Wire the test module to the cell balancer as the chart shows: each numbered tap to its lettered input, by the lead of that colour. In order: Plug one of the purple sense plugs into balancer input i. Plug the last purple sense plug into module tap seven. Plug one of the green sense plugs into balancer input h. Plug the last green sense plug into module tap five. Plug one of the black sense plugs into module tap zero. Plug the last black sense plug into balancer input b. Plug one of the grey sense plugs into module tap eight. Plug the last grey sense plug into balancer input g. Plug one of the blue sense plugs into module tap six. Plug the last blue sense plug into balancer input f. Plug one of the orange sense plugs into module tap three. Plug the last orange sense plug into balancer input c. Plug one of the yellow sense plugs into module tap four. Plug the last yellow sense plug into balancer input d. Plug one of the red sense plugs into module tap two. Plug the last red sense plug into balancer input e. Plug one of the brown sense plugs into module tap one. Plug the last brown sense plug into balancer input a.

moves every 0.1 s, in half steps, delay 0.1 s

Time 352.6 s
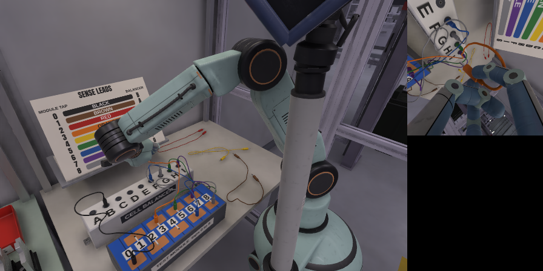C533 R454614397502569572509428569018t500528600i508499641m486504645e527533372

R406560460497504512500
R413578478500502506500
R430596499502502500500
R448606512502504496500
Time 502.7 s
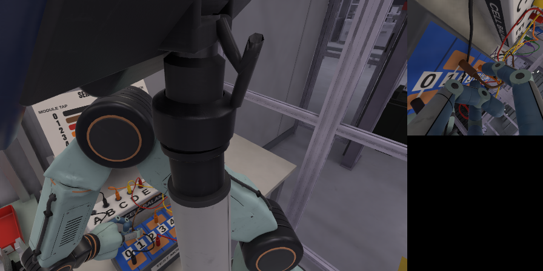C533 R451654354538562569535422552028t500528601i517510647m483510647e472542323

R500470496498496506500
R502438498494490508500
R513412515490474502500
R528402537488460493500
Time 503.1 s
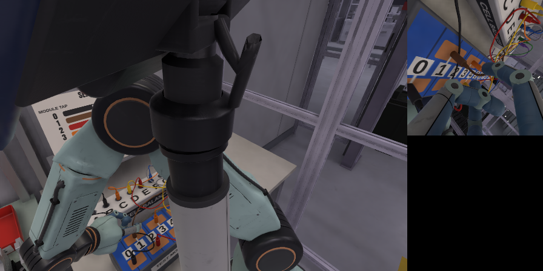C533 R451645354531565569534425556029t500529602i517510647m483510647e478537324

R545418562487456481500
R556444582491458468500
R558468590492460460500
R558484588492460454500
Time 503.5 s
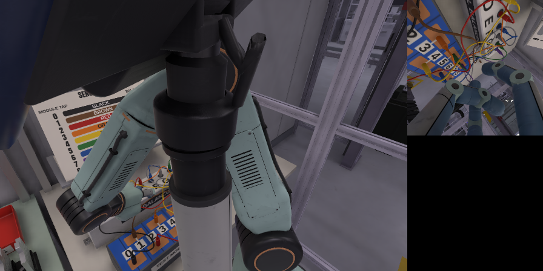C533 R461630369520568571501428569029t500529602i516510647m483510647e503523330

R554496580494464454500
R549502578494466452500
R545508572492468452500
R543512568490468452500
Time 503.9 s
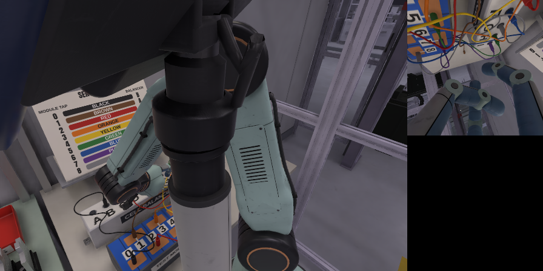C533 R473629386524565572458440568029t500529602i516510647m483510647e511520335

R543514568488468452500
R541516566488470452500
R539518564486470453500
R539520564484470453500
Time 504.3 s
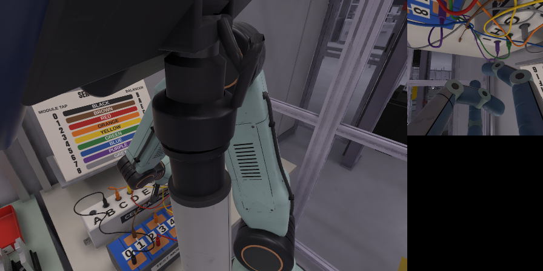C533 R482632401530563572426467559029t500529602i516510647m483510647e511521339

R539522564484470453500
R539522562482470453500
R539524560480470455500
R539526562480470455500
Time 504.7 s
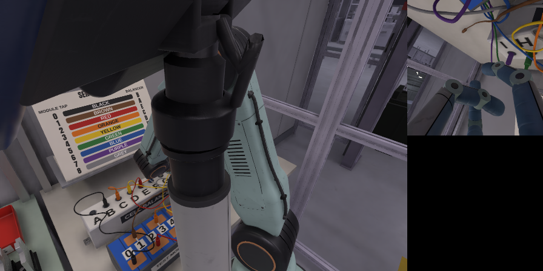C533 R491636414535562570409504542029t500529602i516510647m483510647e508523345

R539528562478472455500
R539532562476470455500
R541534562476470457500
R541536564476470459500
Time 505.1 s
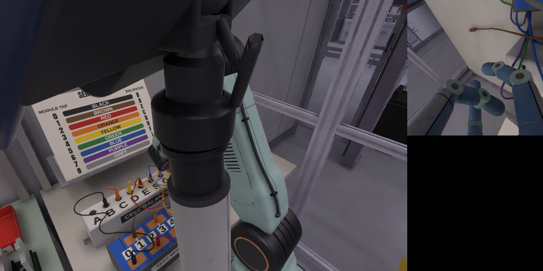C533 R500642428540561568410540517029t500529602i516510647m483510647e505527354

R541540564474470459500
R541544566472468459500
R541550568472468459500
R543558570472468459500
